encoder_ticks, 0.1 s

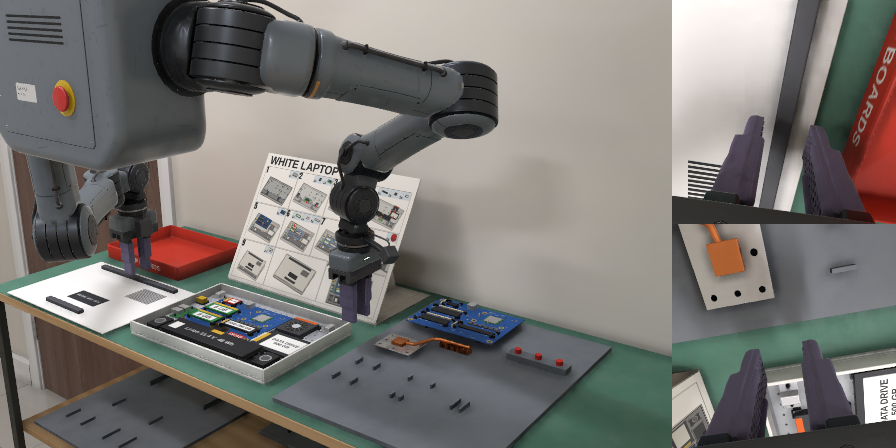R joints 75 33 -112 103 -63 -19 67, 386 -158 72, 0 0 -100, -100 -3 0, 29. L joints -1 -7 41 103 -30 -98 -101, 345 433 42, 0 0 -100, 100 1 0, 31. Torso joints 531. Base. Camera -691 -1025 671, 73 62 -30, 64 -77 -2
2901,2423,778,3225,1326,1829,2808,29,2035,1973,2519,3215,1704,927,895,31,531,0,0,2048

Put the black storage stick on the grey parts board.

2883,2345,788,3234,1296,1806,2899,29,2036,1973,2519,3215,1704,927,894,31,531,0,0,2048
